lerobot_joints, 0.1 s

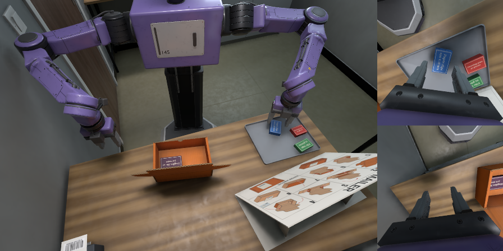R joints 102 63 76 110 -55 -102 73, 477 -273 976, 0 0 -100, -9 100 0, 50. L joints 130 98 38 125 -70 -101 41, 370 396 903, 0 0 -100, 34 94 0, 60. Torso joints 772. Base. Camera 839 37 1579, -57 -2 -82, 3 100 -5
{"right_j1.pos": 101.9, "right_j2.pos": 63.5, "right_j3.pos": 75.8, "right_j4.pos": 110.4, "right_j5.pos": -54.6, "right_j6.pos": -102.2, "right_j7.pos": 72.8, "right_grip.pos": 53, "left_j1.pos": 130.1, "left_j2.pos": 97.9, "left_j3.pos": 38.5, "left_j4.pos": 124.7, "left_j5.pos": -69.7, "left_j6.pos": -100.6, "left_j7.pos": 41.0, "left_grip.pos": 64, "t1.pos": 771.9, "forward.pos": 0.0, "left.pos": 0.0, "turn_left.pos": 0.0}

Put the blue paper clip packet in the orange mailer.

{"right_j1.pos": 101.9, "right_j2.pos": 63.4, "right_j3.pos": 75.8, "right_j4.pos": 110.3, "right_j5.pos": -54.6, "right_j6.pos": -102.2, "right_j7.pos": 72.8, "right_grip.pos": 53, "left_j1.pos": 128.4, "left_j2.pos": 96.3, "left_j3.pos": 34.4, "left_j4.pos": 122.4, "left_j5.pos": -74.9, "left_j6.pos": -92.8, "left_j7.pos": 37.1, "left_grip.pos": 62, "t1.pos": 771.9, "forward.pos": 0.0, "left.pos": 0.0, "turn_left.pos": 0.0}
